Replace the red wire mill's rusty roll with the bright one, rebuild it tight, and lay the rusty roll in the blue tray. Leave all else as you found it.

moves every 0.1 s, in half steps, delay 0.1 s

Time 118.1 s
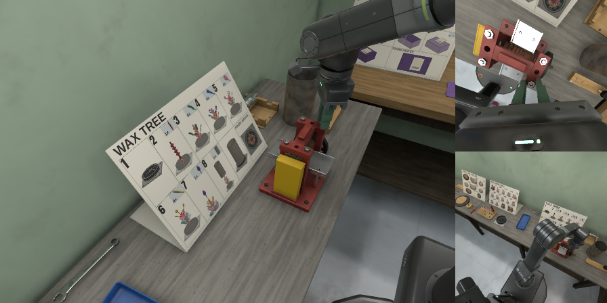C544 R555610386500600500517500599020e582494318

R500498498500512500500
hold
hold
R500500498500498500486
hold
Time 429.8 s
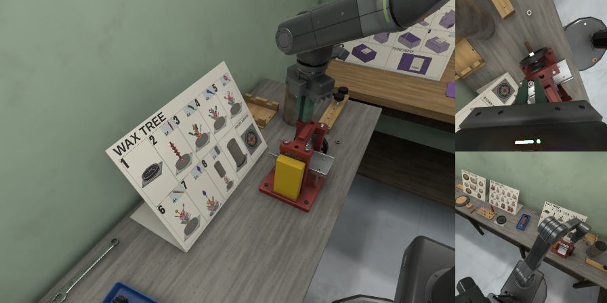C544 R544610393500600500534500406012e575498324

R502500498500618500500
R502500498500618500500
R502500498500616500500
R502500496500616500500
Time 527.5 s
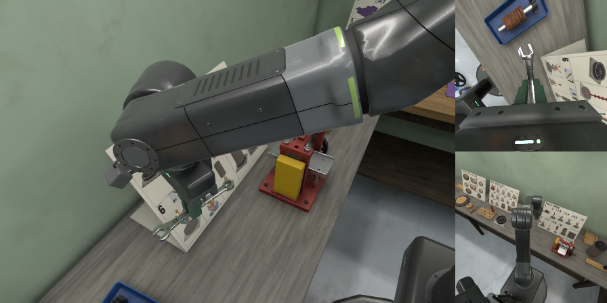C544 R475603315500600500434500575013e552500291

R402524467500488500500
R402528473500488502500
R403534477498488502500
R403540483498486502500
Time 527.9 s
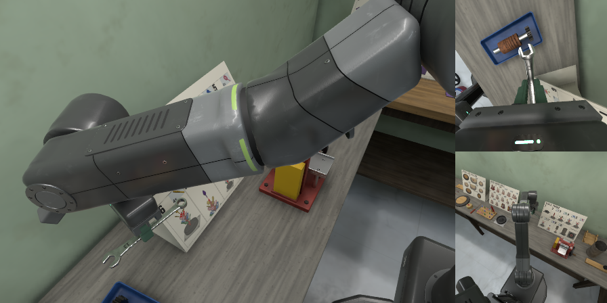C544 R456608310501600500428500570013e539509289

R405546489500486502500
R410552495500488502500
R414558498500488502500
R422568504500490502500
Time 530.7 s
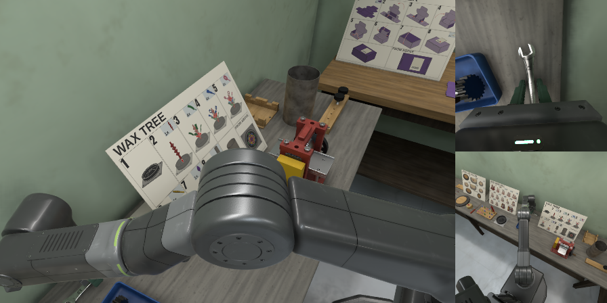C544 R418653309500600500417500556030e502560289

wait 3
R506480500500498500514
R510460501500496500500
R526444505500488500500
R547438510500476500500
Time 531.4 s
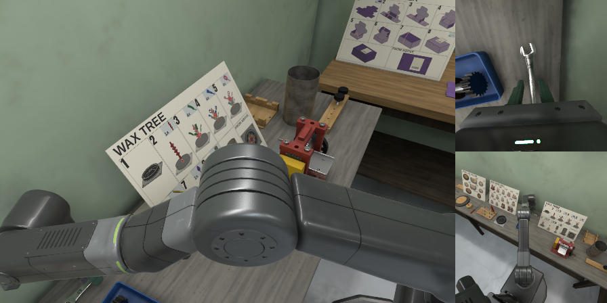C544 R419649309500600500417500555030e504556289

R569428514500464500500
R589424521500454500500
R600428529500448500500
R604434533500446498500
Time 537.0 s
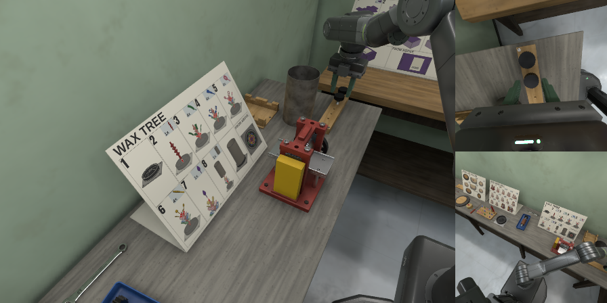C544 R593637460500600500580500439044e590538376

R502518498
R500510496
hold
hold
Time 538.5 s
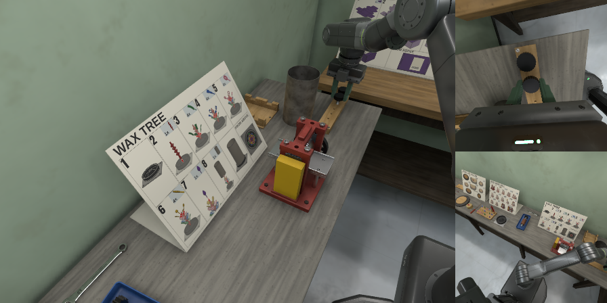C544 R593640460500600500580500439033e590539377

R500458496
R495446490500498500500
R489436481500494500500
R480430463500488500500
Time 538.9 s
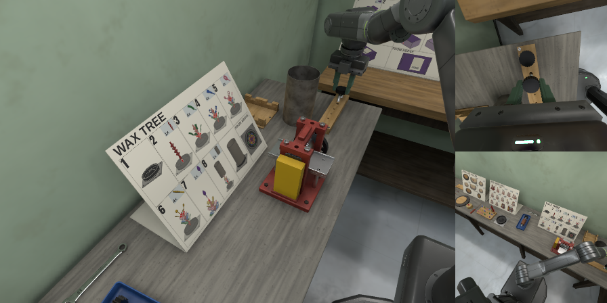C544 R593630459500600500580500440033e590533373

R471432447500482500500
R461434434500476500500
R454438422500472500500
R449442415498470500500
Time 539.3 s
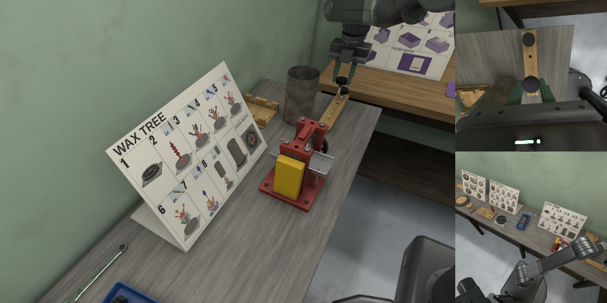C544 R585617448500600501588500453033e587519360

R447448413498468500500
R445454411500468500500
R445458409500468500500
R445460407498468500500
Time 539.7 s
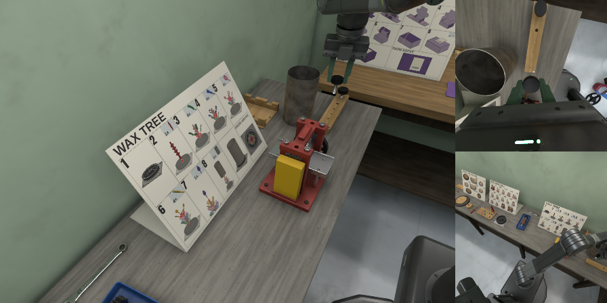C544 R574606429500600501597500475033e584506344

R445464409498466500500
R445468407500466500500
R443470405500466500500
R443472405498466500500
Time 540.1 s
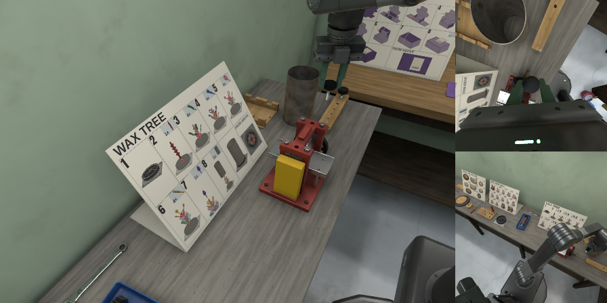C544 R564600412500600500600500496033e583499332

R443474405498466500500
R443478405500466502500
R443482405500466502500
R443486405498466500500
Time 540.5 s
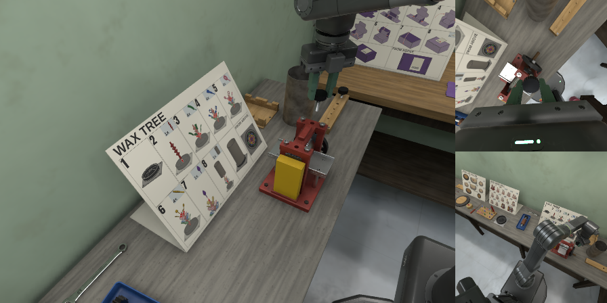C544 R550594390500600501597500525033e584492313

R443492407498466500500
R450502417500470500500
R459510434500476502500
R474520459498486502500
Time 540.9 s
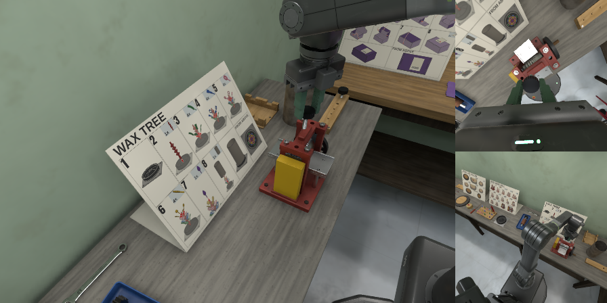C544 R538594371500600501588499547033e584490304

R489524481498494500500
R498516494
hold
hold
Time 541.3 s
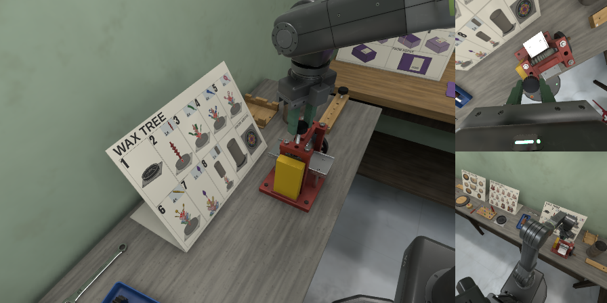C544 R536598367500600500586500551033e583490304

hold
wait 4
R500502500
R500506500
R500510500
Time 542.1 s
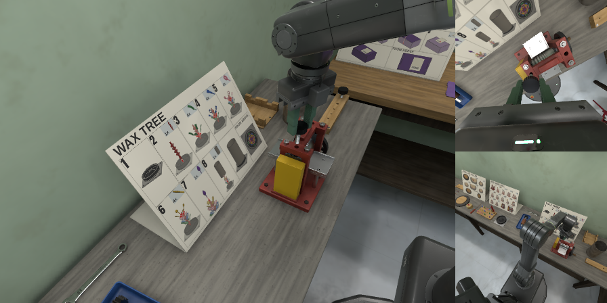C544 R536599367500600500586500551033e582490305

R502510500
R502508498
R502508498
R500510498
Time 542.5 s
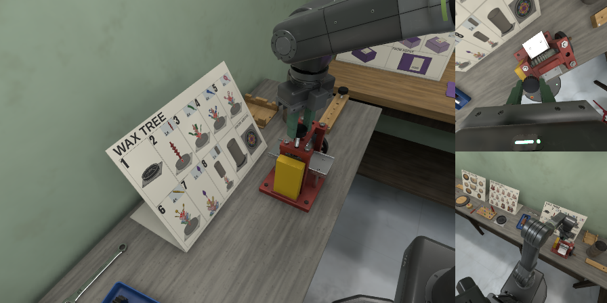C544 R536601367500600500586500551033e581491306

R500510500
R502510498
R502510498
R500510498
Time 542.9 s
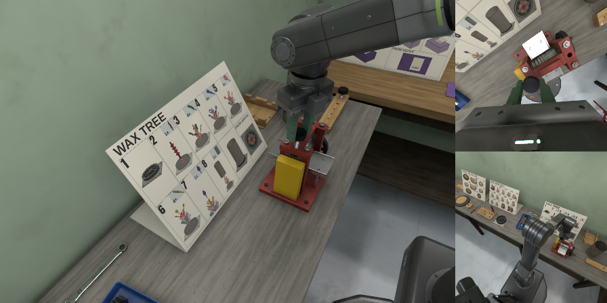C544 R536604367500600500586500551033e580491307

R500508500
hold
R500498500
hold
hold
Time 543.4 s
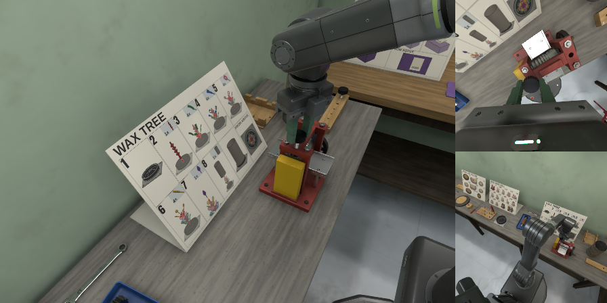C544 R536604367500600499586500551033e580491307

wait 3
R500498500502548502500
R500498500502596500500
R500498500502616500500
R500498500502618500500
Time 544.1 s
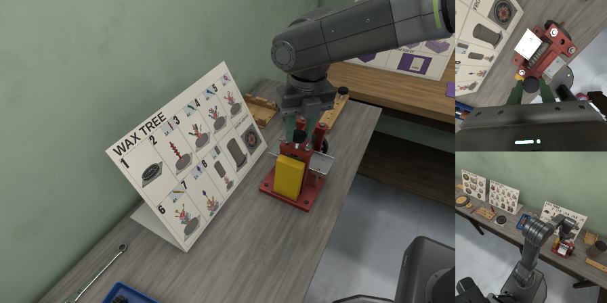C544 R536605367500600500600500497033e580491307

R500498500502618500500
R500498500502618500500
R500498500500618500500
R500498500500618500500
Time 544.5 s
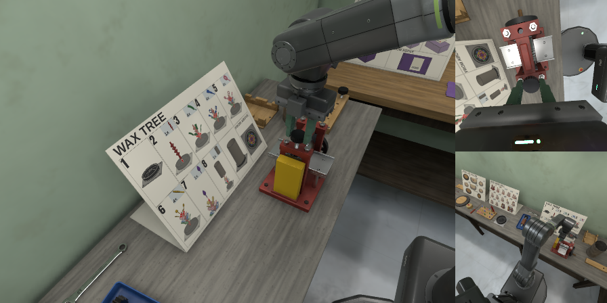C544 R536605367500600500562500421033e580491307

R500498500500618500500
R500498500500618500500
R500498500500618500500
R500498500500618500500
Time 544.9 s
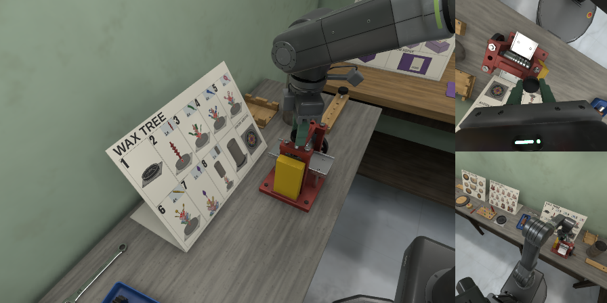C544 R536605367500600500479500402033e580491307

R500498500500618500500
R500498500500618500500
R500498500500616500500
R500498500500616500500
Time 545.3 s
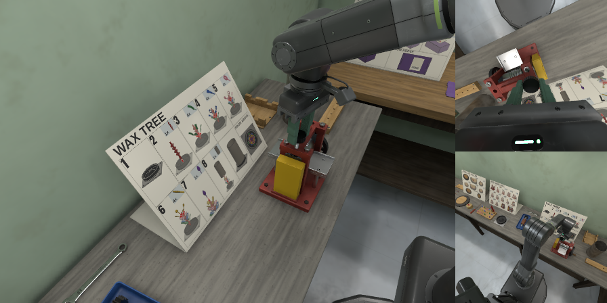C544 R536605367500600500412500453033e580491307

R500498500500618500500
R500498500500618500500
R500498500500618500500
R500498500500618500500
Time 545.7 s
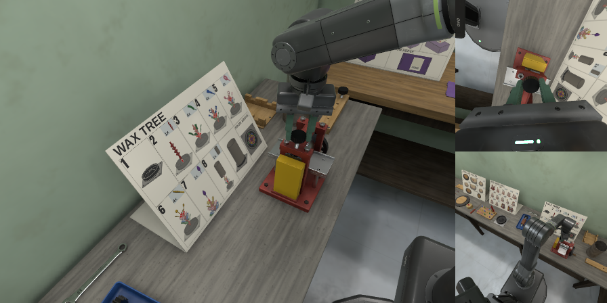C544 R536605367500600500407500537033e580491307

R500498500500618500500
R500498500500618500500
R500498500500618500500
R500498500500618500500
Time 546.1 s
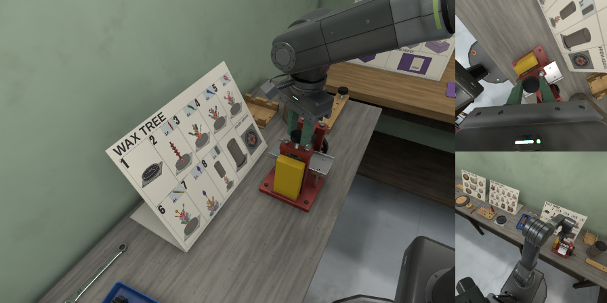C544 R536605367500600500469500595033e580491307

R500498500500618500500
R500498500500610500500
R500498500500570500500
hold
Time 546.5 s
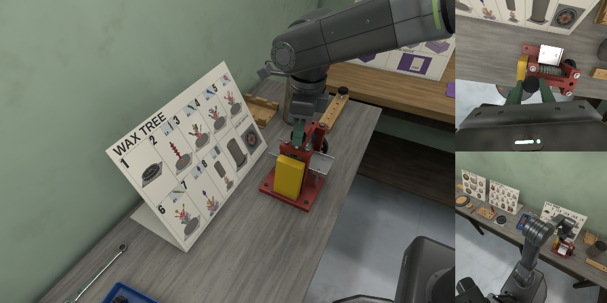C544 R536605367500600500540500592033e580491307

R500498500500504500500
hold
hold
R500498500500500500510
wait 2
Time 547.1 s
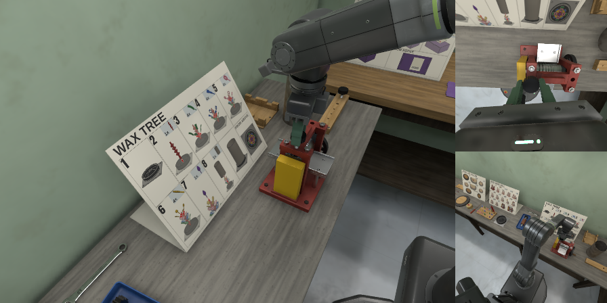C544 R536605367500600500542500591033e580491307

hold
hold
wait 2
R502500498500498500500
R502500498500490500500
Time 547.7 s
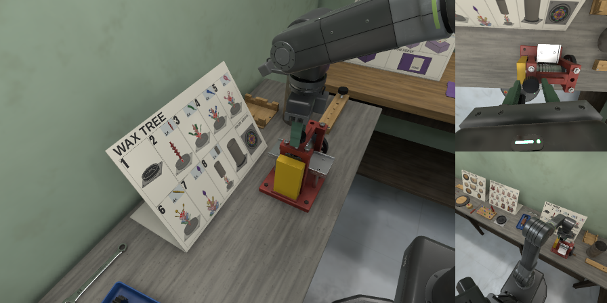C544 R536605368500600500542500591043e580491307

R502500498500450500500
R500498498500408500500
R502498498500388500500
R502498500500382500500
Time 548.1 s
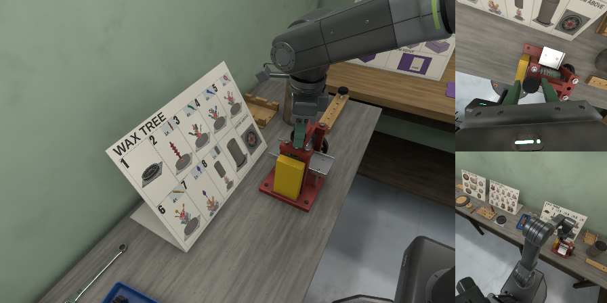C544 R536605367500600500498500600043e580491307

R502500500500382500500
R500500498500382500500
R500500498500382500500
R502498498500382500500
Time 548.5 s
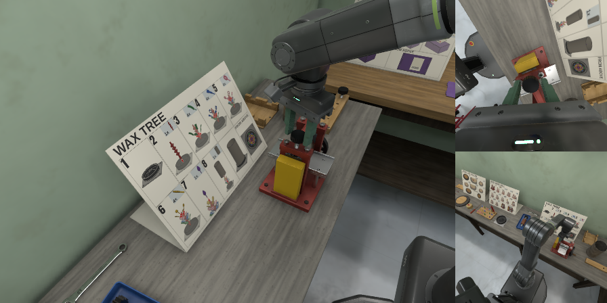C544 R536605368500600500429500570043e580491307

R502498500498384500500
R502498498498384500500
R500500498500382500500
R500500498500382500500
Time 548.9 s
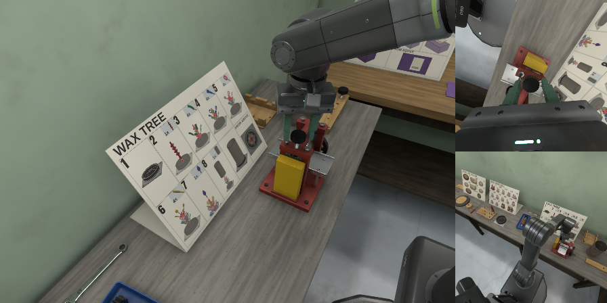C544 R536605367500600499402500480043e580491307

R500498500500382500500
R502498500500382500500
R502498498500382500500
R502500498500384500500
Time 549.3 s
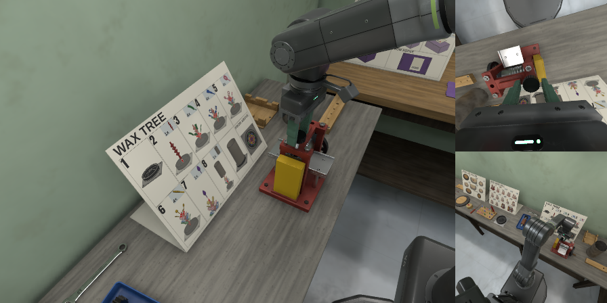C544 R536605368500600500443500418043e580491307

R500500498500384500500
R500500498500382500500
R502498500500382500500
R502498500500382502500
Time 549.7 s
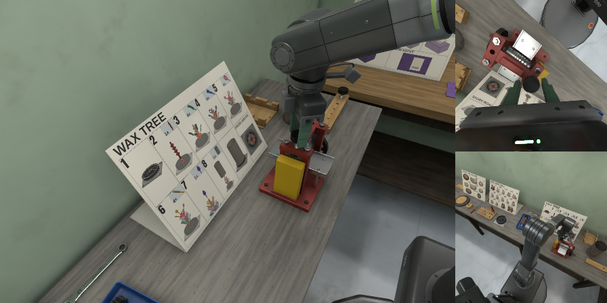C544 R536605367500600500526500403043e579491307

R502498498500382502500
R500500498500382500500
R500500498502382500500
R500500500500390500500
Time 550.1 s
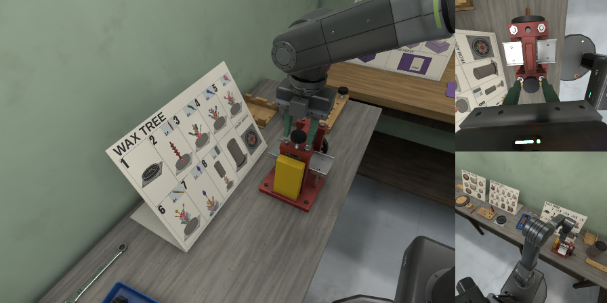C544 R536605368500600500595500468043e580491307

R502498498500432500500
R502498500500476500500
R502498498
hold
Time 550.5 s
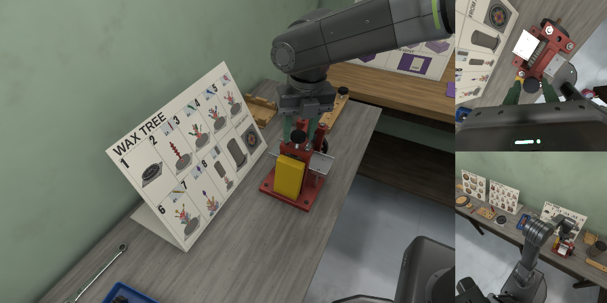C544 R536605368500600500600500510043e580491307

R500500498500500500480
hold
hold
hold
R500498498500508502500
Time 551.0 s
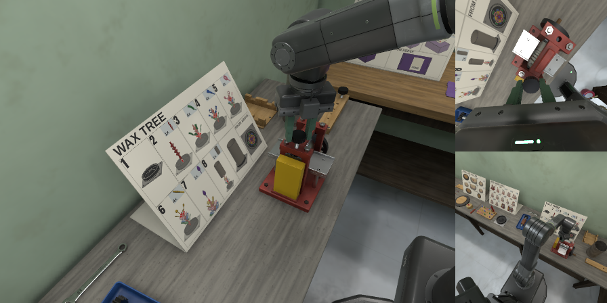C544 R536605368500600500600500510033e580491307

R500498498500548502500
R500498498500592500500
R500498498500614500500
R500498498500618500500
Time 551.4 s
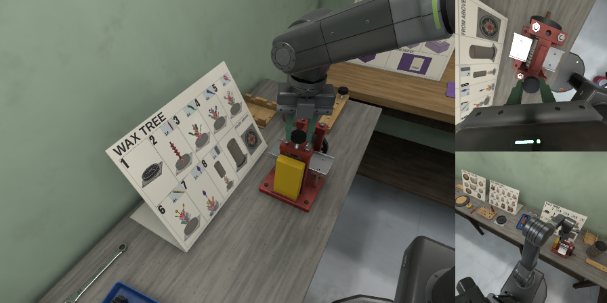C544 R536605368500600500594500465033e580491307

R500498500500618500500
R500498500500618500500
R500498500502618500500
R500498500500618500500
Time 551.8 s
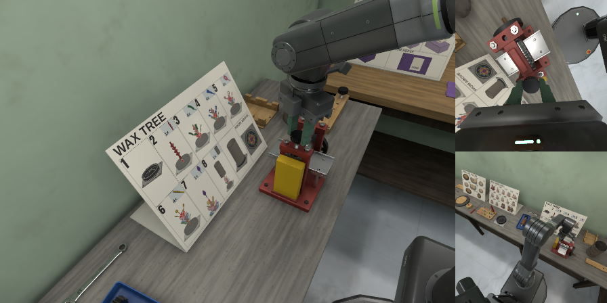C544 R536605367500600500533500406033e580491307

R500498500500618500500
R498498500500618500500
R498498500500616500500
R500498500500616500500
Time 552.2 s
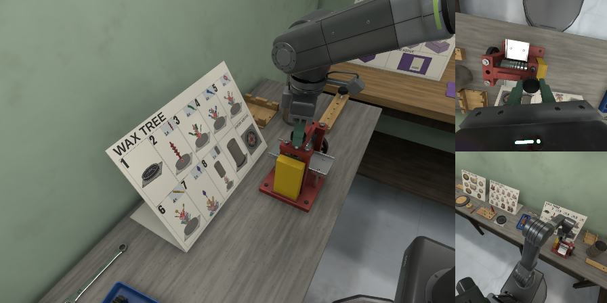C544 R536605367500600500449500414033e580491307

R500498500500618500500
R500498500500618500500
R500498500500618500500
R500498500500618500500
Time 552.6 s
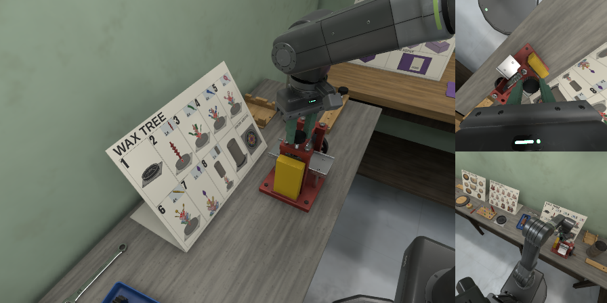C544 R536605367500600500401500483033e580491307

R500498502500618500500
R500498502500618500500
R500498502500618500500
R500498500500618500500
